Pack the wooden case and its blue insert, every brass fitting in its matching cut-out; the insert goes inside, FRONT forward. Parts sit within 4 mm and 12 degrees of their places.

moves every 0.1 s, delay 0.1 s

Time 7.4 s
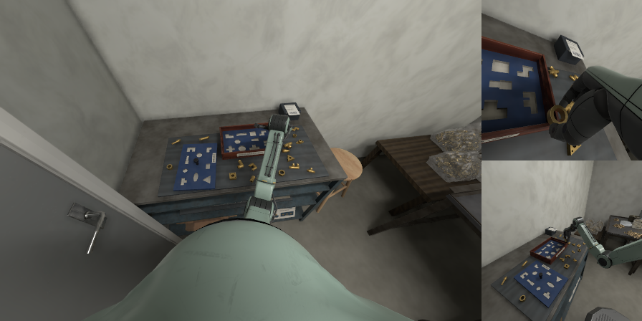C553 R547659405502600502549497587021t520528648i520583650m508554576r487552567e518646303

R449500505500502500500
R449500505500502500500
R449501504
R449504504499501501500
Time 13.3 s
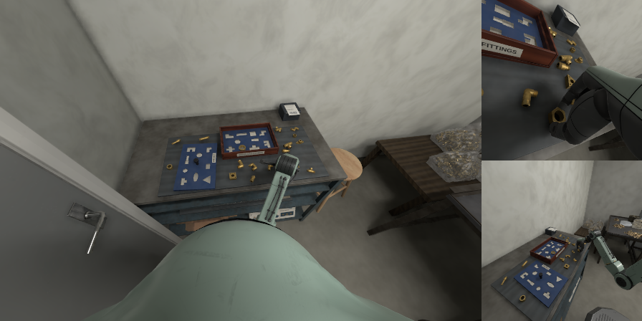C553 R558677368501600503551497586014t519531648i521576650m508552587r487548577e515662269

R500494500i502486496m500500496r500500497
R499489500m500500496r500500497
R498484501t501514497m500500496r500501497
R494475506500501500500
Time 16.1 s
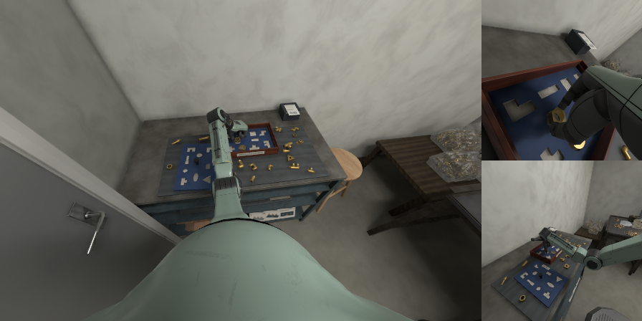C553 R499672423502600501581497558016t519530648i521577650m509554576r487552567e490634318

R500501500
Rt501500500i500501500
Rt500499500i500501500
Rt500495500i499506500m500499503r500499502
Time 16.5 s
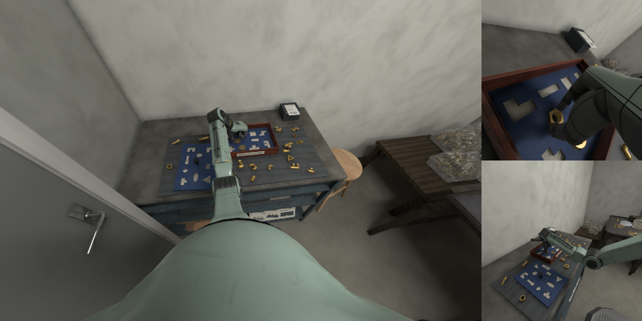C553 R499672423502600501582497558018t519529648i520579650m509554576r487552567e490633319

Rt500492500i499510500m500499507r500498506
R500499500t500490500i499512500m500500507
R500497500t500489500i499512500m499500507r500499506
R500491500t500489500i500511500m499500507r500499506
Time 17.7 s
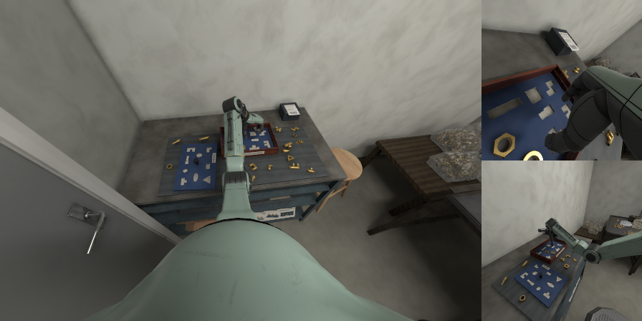C553 R526660422506600495584498554049t519509648i519603650m508553590r487549579e502630323

R550500498497503497500
R550500497497503497500
R550501497497503498500
R550500498497503498500
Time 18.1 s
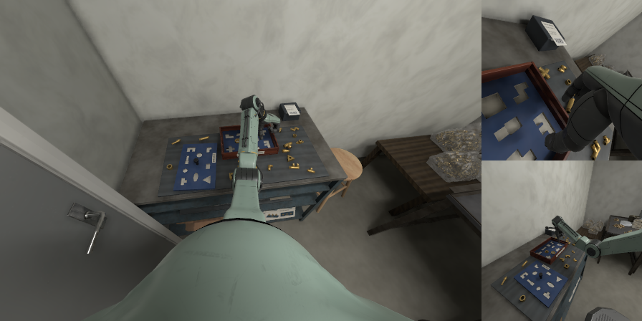C553 R548660420508599489586498551049t519509648i519603650m508553590r487549579e512627325

R550500498497502498500
R549503498497502498500
R546507497497503498500
R534515498498502498500
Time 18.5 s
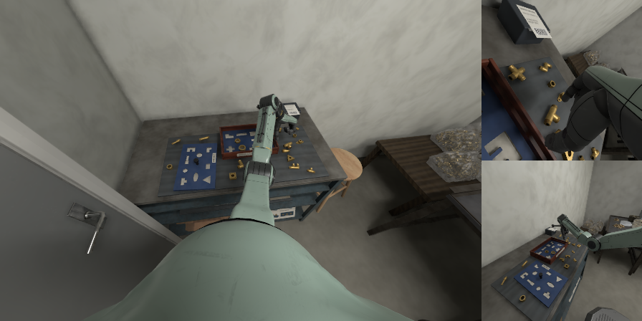C553 R570662419510598483588499547049t519510648i519603650m508553590r487549579e522621328

R519520499499501498500
R507515500
hold
hold
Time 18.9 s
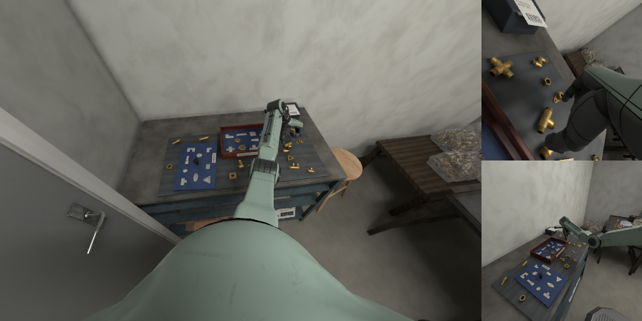C553 R576667419511598482589498546049t519510648i519603650m508553590r487549579e524620328

hold
R500510500t500503500i500499500
R500519500t500506500i500496500
R499519500
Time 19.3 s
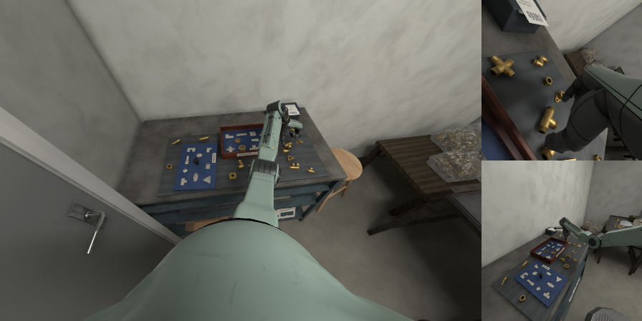C553 R575672419512598482589498546046t519512648i519601650m508553590r487549579e524620328

R499514500t500505500i500496500
R500509500t500504500i500496500
R500506499t500504500i500495500
Rt500504500i500495500
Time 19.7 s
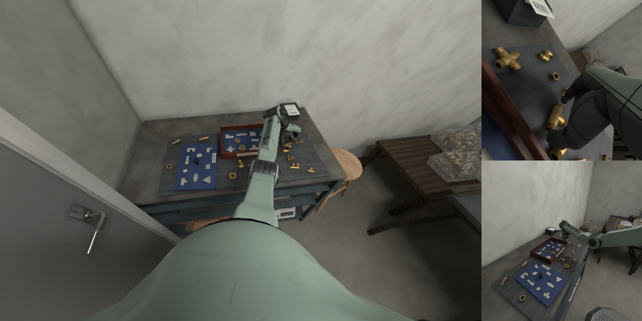C553 R575676419512598482589498546038t519518648i519596650m508553590r487549579e524621327

R500501500t500504500i500495500
Ri500495500
Rt501501500i501497500
Rt501507499i501492499m500500498r500500498
Rt501513499i501486498m500500496r500500496
Rt501515498i501485497
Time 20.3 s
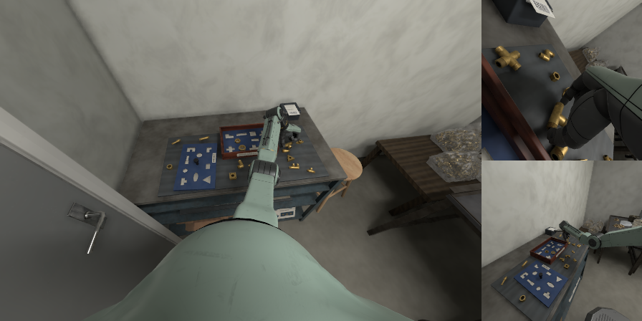C553 R575676419512598482589498546033t519520648i520592650m508553588r487549577e524621327

Rt501516498i502484498m500500496r500500497
R500497500i502483498m500500496r500500497
R500494500m500500496r500500497
R499488500501499500500i502484497m500500496r500500497
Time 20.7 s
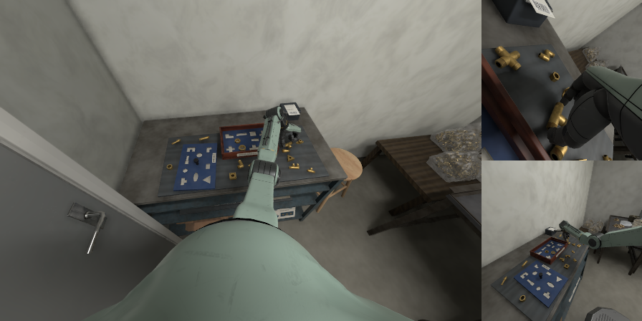C553 R575675419511598482589498546032t519520649i519591650m508553582r487549573e524621327

R498483500500498500500t501517497m500500496r500501497
R495478498500493500500
R491474498500487500500t501516497m501500497r500501497
R488479497500483500500
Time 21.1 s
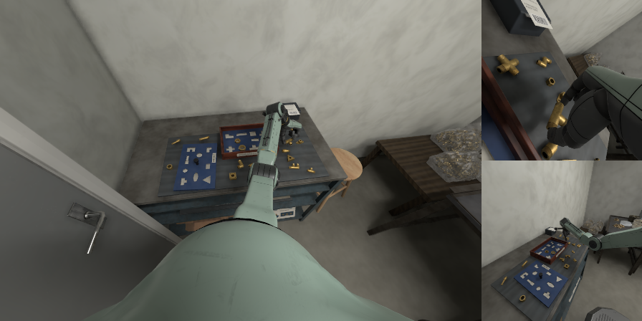C553 R573666418513598484583498556032t519520649i520591650m508553578r487550570e523625324

R488484498500481500500m500501498r500501498
R488490497499481500500
R488492497500481500500
R487494497500481500500
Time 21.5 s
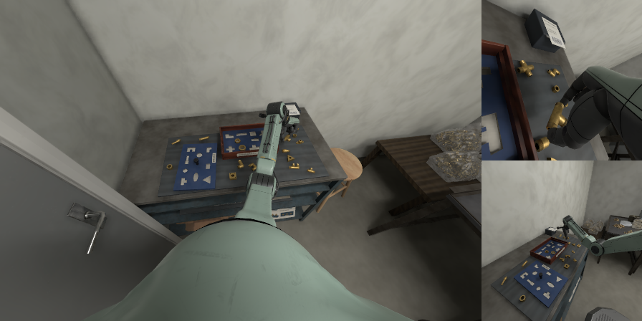C553 R568661417518598489563497578033t519520648i520591650m508554576r487551568e522632318

R487495497500481501500
R487496497500481501500
R488497497500481500500
R488497497500482500500
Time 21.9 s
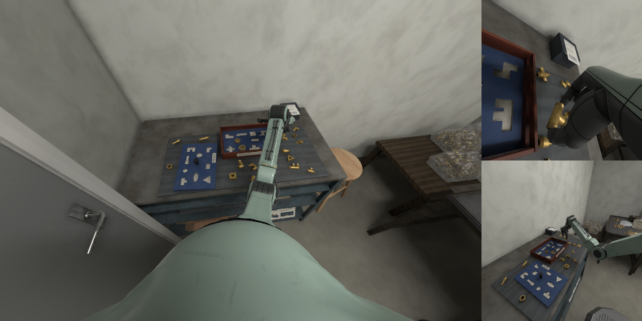C553 R562659416521598495537497593033t519520648i520591650m508554576r487551568e522637313

R488497497500482501500
R488498497499481501500
R487499497499481500500
R487499497500481500500
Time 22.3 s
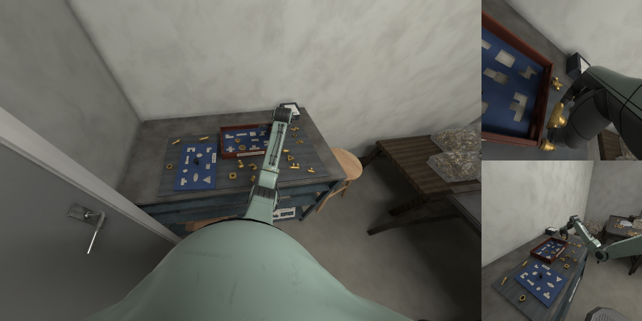C553 R557659415522598500509498600033t519520648i520591650m508554576r487551568e524639311

R488499497500481501500
R489499497500481501500
R489499497500481501500
R488500497500481501500
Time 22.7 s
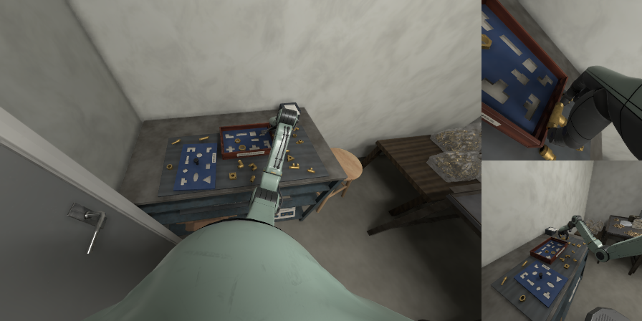C553 R550658414520598507476498597033t519520648i520591650m508554576r487551568e526640309

R488500497500481500500
R488500497500482500500
R488499497500482501500
R488499497499481501500
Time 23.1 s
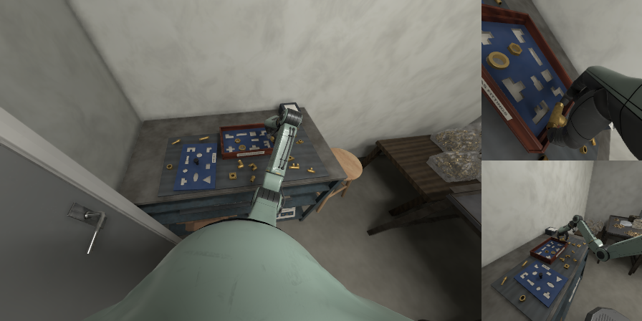C553 R546659413518598512452498588033t519520648i520591650m508554576r487551568e528639309

R488500497499481500500
R489500497500481500500
R489500497500481501500
R488500497500481501500
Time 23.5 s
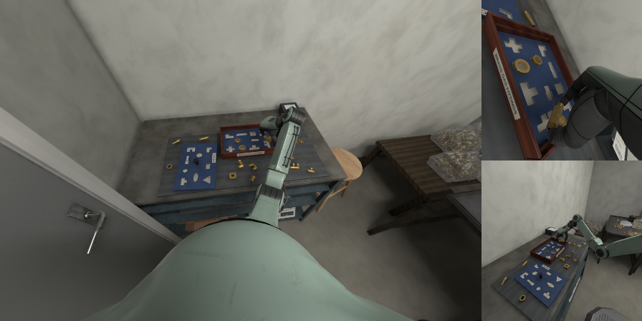C553 R540659412513598517428498570033t519520648i520591650m508554576r487551568e530636312

R488500497500481500500
R488501497499481500500
R488501498499481500500
R489501498500481500500
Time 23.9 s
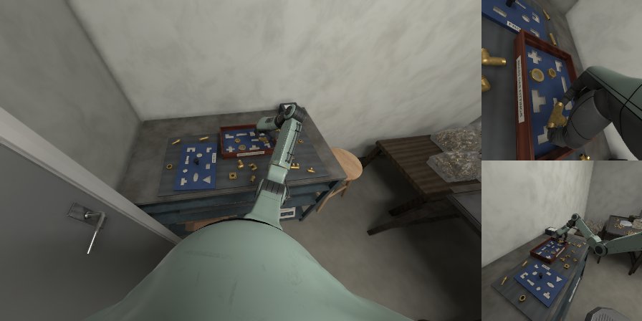C553 R535659411508598519411498546033t519520648i520591650m508554576r487551568e531632315

R489502497500481501500
R489503497500482501500
R488504498500482500500
R488504498499481500500
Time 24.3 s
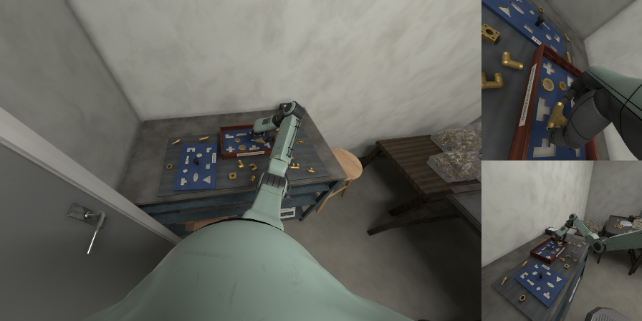C553 R529661410502598521402498519033t519520648i520591650m508554576r487551568e531628320

R488506498499481500500
R489511498500482500500
R490515498500483500500
R493516498500489500500
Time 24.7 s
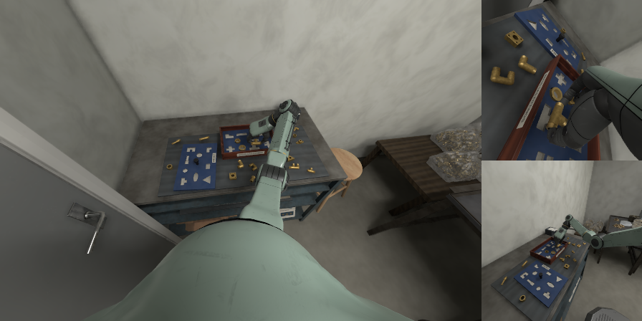C553 R524666409496598520401498490033t519520648i520591650m508554576r487551568e530621325

R497514499500496500500
R500509499
R500502500
hold
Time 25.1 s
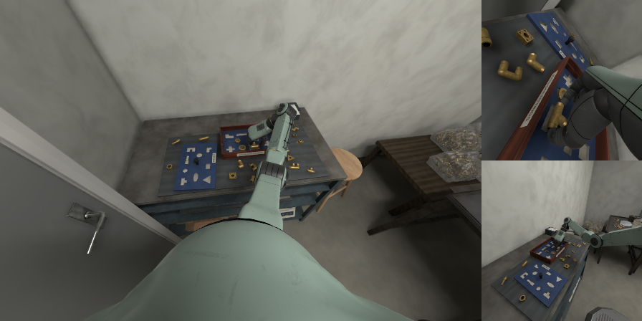C553 R523670409495598520401498487033t519520648i520591650m508554576r487551568e530621325

hold
R501505499t501508499i501492499
R502509499501500500500t500499500i500499500
R501506499i500501500
hold
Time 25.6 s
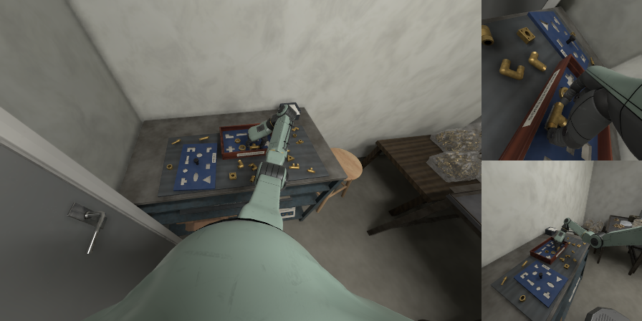C553 R524673409495598521401498487035t520518649i520592650m508554576r487551568e530622325

R500499500t500500499i500501500
Rt500499500i500501500
Rt500496500i500505500m500500501r500500501
Rm500499506r500498505
